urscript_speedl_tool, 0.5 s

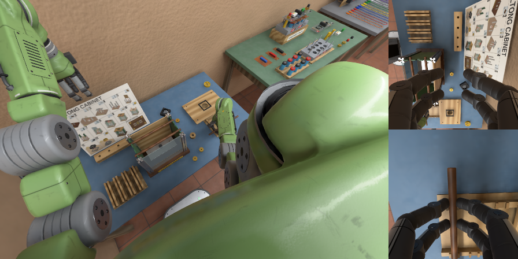R 152 879 475, 0 100 0, -57 0 82, 7, tips 18 -12 146, 18 11 146, -18 11 147, -18 -12 147. L -405 419 381, 0 100 0, -55 0 83, 28, tips 19 22 146, 18 -22 147, -18 -22 147, -18 22 147. Base. Camera 1668, 0 88 47, 100 0 0

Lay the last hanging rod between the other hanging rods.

speedl(in_tool([0.095, 0.027, -0.227, 0.00, 0.00, 0.00]), a=5) # right
rq_move(255) # right
set_thumb([0.000, 0.000, 0.000]) # right
set_index([0.000, 0.000, 0.000]) # right
set_middle([0.000, 0.000, 0.000]) # right
set_ring([0.000, 0.000, 0.000]) # right
speedl(in_tool([0.001, -0.001, 0.000, 0.00, 0.00, 0.00]), a=5) # left
rq_move(199) # left
set_thumb([0.000, 0.000, 0.000]) # left
set_index([0.000, 0.000, 0.000]) # left
set_middle([0.000, 0.000, 0.000]) # left
set_ring([0.000, 0.000, 0.000]) # left
set_base([0.000, 0.000, 0.000])
